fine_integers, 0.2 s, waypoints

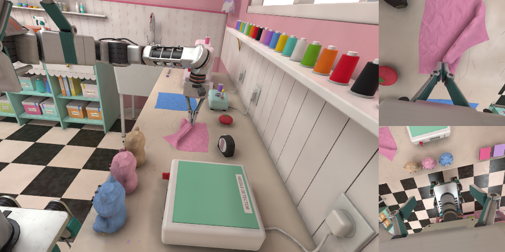R 419 -6 1176, 0 0 -100, 0 -100 0, 144. L 689 414 877, -1 -1 -100, -100 1 1, 2. Camera 656 -328 1296, 3 85 -52, 100 3 9
41890,-561,117616,31413,6,1,14390,68887,41361,87672,22014,-22214,-48,168

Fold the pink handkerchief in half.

41875,-577,117612,31423,-2,-26,14399,71063,41004,86572,22055,-22299,20,0
